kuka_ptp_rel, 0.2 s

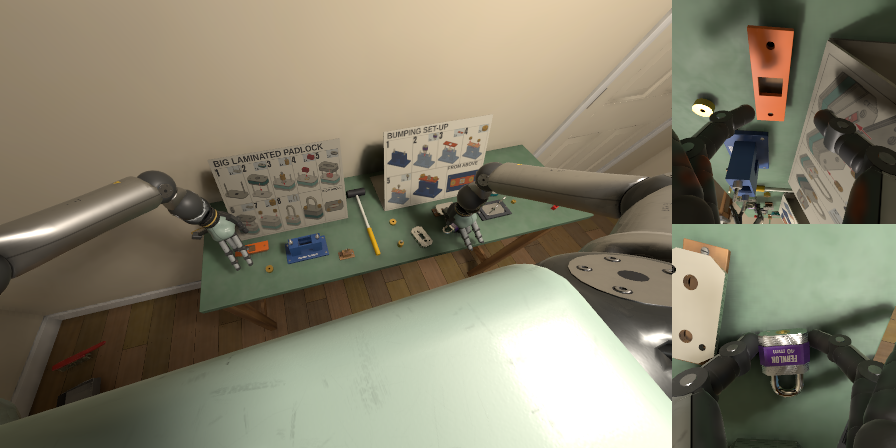R joints 49 75 -84 90 -54 -27 -95, 417 -578 868, 9 -29 -95, -96 -27 -1, 38, tips 0 -29 145, 23 99 132, 0 27 146, -23 98 133. L joints 74 40 -99 83 -58 4 -52, 550 179 919, -1 -31 -95, 100 -5 0, 50, tips 0 35 145, 23 -101 130, 0 -33 147, -23 -101 130. Torso joints 890. Base. Head -16 58. Camera 121 -21 1601, 50 -15 -85, -28 -96 0

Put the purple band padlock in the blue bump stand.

R: PTP_REL {A1 0.04, A2 0.04, A3 0.03, A4 0.10, A5 -0.10, A6 -0.03, A7 0.07}
R: GRIP(22.0)
R: SET_thumb({thumb_x 0.0, thumb_y 1.1, thumb_z -0.5})
R: SET_index({index_x 0.0, index_y -6.4, index_z 5.1})
R: SET_middle({middle_x 0.0, middle_y -2.1, middle_z -1.0})
R: SET_ring({ring_x 0.0, ring_y -6.3, ring_z 4.7})
L: GRIP(49.1)
